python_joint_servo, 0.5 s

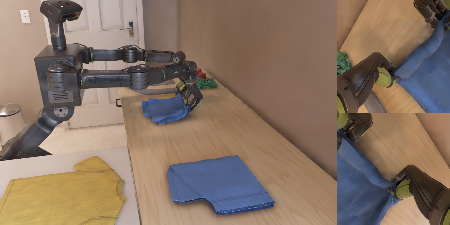R joints 88 7 -90 40 85 -77 20, 621 -77 822, -43 -9 -90, 87 21 -44, 1, tips 18 33 124, 21 51 126, 2 48 126, -13 48 122, -28 50 109. L joints 85 11 -84 44 79 -82 22, 614 108 817, -46 9 -89, -87 16 46, 3, tips 14 -32 124, 22 -49 125, 4 -50 127, -13 -48 122, -28 -49 109. Torso joints 309. Base. Camera 280 -1423 1423, 16 90 -41, 98 -18 -2
right.servo_j([1.533, 0.123, -1.572, 0.701, 1.489, -1.352, 0.358])
right.gripper.move(0.001)
right.move_thumb(0.018, 0.033, 0.124)
right.move_index(0.021, 0.051, 0.126)
right.move_middle(0.002, 0.048, 0.126)
right.move_ring(-0.013, 0.048, 0.122)
right.move_little(-0.028, 0.050, 0.109)
left.servo_j([1.486, 0.199, -1.462, 0.775, 1.374, -1.426, 0.391])
left.gripper.move(0.003)
left.move_thumb(0.014, -0.032, 0.124)
left.move_index(0.022, -0.049, 0.125)
left.move_middle(0.004, -0.050, 0.127)
left.move_ring(-0.013, -0.048, 0.122)
left.move_little(-0.028, -0.049, 0.109)
torso.move(0.309)
base.move(0.000, 0.000, 0.000)

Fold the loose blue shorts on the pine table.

right.servo_j([1.599, 0.207, -1.630, 0.874, 1.491, -1.291, 0.489])
right.gripper.move(0.063)
right.move_thumb(0.015, 0.007, 0.125)
right.move_index(0.021, 0.086, 0.125)
right.move_middle(0.004, 0.086, 0.125)
right.move_ring(-0.013, 0.083, 0.122)
right.move_little(-0.028, 0.086, 0.109)
left.servo_j([1.496, 0.200, -1.478, 0.776, 1.392, -1.424, 0.392])
left.gripper.move(0.000)
left.move_thumb(0.020, -0.070, 0.106)
left.move_index(0.018, -0.027, 0.114)
left.move_middle(0.005, -0.036, 0.119)
left.move_ring(-0.013, -0.047, 0.122)
torso.move(0.307)
